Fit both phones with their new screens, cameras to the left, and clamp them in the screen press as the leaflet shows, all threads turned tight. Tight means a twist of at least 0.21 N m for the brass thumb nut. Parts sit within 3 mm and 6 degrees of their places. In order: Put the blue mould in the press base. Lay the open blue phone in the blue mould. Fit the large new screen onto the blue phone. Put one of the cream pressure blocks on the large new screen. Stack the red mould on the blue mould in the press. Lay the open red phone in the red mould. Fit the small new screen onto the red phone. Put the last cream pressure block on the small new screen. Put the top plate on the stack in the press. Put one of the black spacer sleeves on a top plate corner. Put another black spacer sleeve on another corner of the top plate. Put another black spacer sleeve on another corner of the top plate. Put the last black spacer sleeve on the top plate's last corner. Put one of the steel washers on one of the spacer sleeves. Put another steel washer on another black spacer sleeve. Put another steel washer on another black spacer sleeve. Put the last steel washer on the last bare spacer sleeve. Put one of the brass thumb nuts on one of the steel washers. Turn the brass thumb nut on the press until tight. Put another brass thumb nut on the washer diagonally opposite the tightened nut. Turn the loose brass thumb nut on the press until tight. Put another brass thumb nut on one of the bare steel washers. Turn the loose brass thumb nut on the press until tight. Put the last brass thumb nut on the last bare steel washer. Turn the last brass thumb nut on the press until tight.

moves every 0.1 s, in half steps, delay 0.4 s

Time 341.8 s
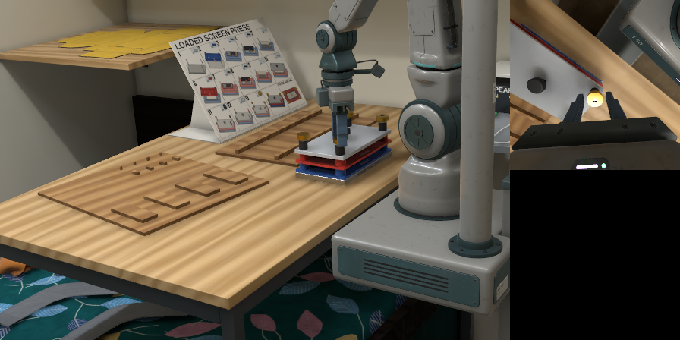C519 R536631667499600500519500402041e574511615

R500500500500392500500
R501500498500390500500
R501500498500390500500
R500500500500392500500
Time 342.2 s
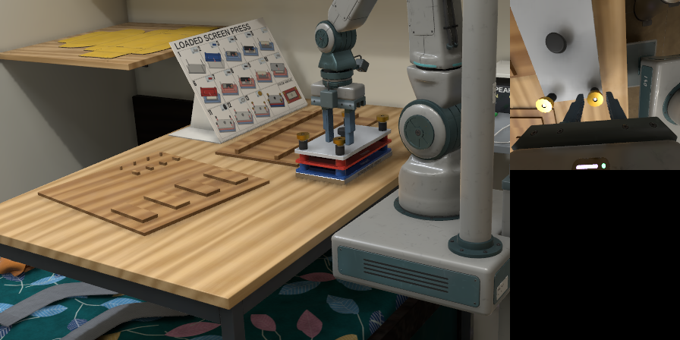C519 R536631667500600499583499444041e573511615

R500500500500392500500
R502500501500390500500
R502500501500390500500
R499500502500392500500
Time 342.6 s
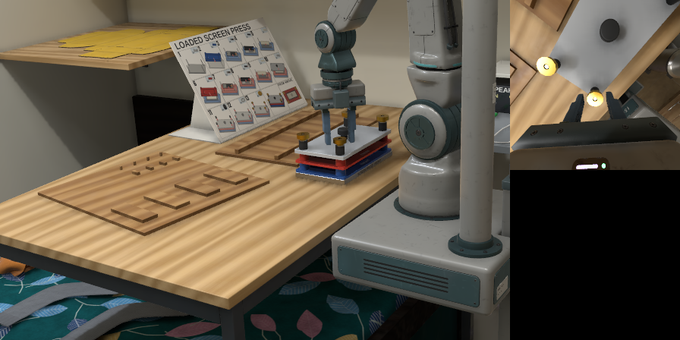C519 R536631666500600500598500520041e574511615

R500500500500392500500
R500500500500392500500
R500500500500414500500
R499500502500456500500
